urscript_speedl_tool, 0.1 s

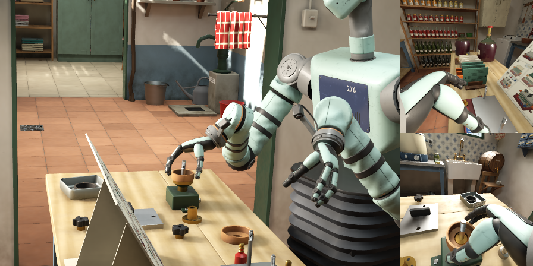R -20 484 1638, -24 79 -56, -92 0 39, 68, tips 13 -2 105, 18 80 106, 3 79 105. L 211 380 1203, -64 70 -31, -44 0 90, 81, tips 13 10 103, 18 -89 104, 3 -90 105. Base. Camera 571, 1 23 97, 100 -5 0

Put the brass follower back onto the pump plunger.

speedl(in_tool([0.008, 0.002, -0.062, 0.00, 0.00, 0.00]), a=5) # right
rq_move(36) # right
set_thumb([0.000, 0.000, 0.000]) # right
set_index([0.000, 0.000, 0.000]) # right
set_middle([0.000, 0.000, 0.000]) # right
speedl(in_tool([0.000, 0.000, 0.000, 0.00, 0.00, 0.00]), a=5) # left
rq_move(0) # left
set_thumb([0.000, 0.000, 0.000]) # left
set_index([0.000, 0.000, 0.000]) # left
set_middle([0.000, 0.000, 0.000]) # left
set_base([0.000, 0.000, 0.00])
